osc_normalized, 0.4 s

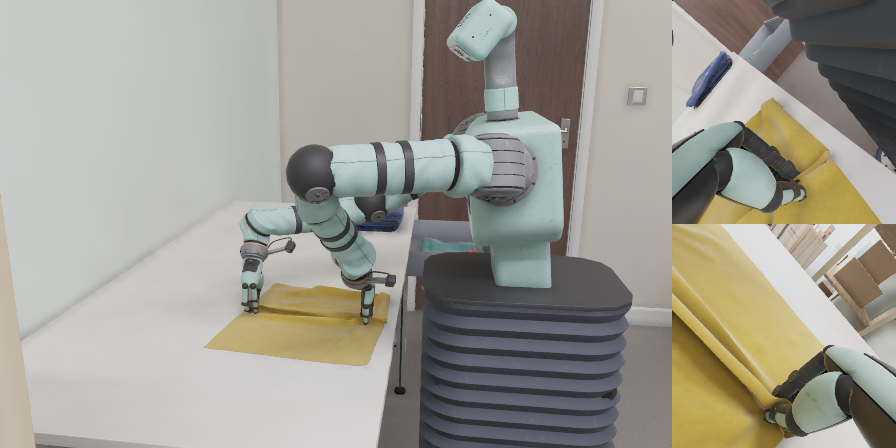R 560 26 813, 0 0 -100, 3 100 0, 0, tips 12 32 104, 18 40 105, 3 39 104. L 300 34 813, 0 0 -100, 3 100 0, 0, tips 13 -30 105, 18 -41 105, 4 -41 106. Base. Camera 157 1303 1359, 16 -95 -25, -99 -16 0

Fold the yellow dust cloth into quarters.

[0.006, 0.004, 0.120, 0.000, 0.000, 0.000, 1.00, 0.000, 0.000, 0.000, -0.009, -0.008, -0.002, 0.003, -0.008, 0.002, 0.001, 0.004, 0.122, 0.000, 0.000, 0.000, 1.00, 0.000, 0.000, 0.000, 0.000, 0.000, 0.000, 0.000, 0.000, 0.000, 0.000, 0.000, 0.000]
